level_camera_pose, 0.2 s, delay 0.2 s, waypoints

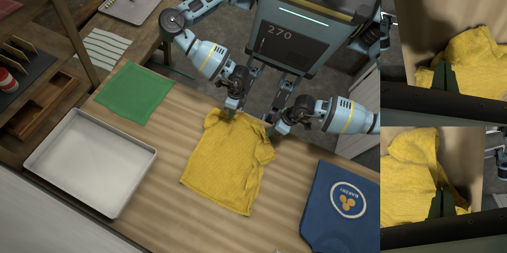R 224 934 547, 5 97 -22, 46 17 87, 2. L 377 936 463, -29 96 -4, -47 -18 -86, 2. Base. Camera 991, 4 89 46, 100 -4 0
R556734387505597478546517587002 L594734366471596496453482414002 B500500500

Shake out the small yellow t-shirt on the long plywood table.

R556739394501595469545527585003 L600739370466593488454473415000
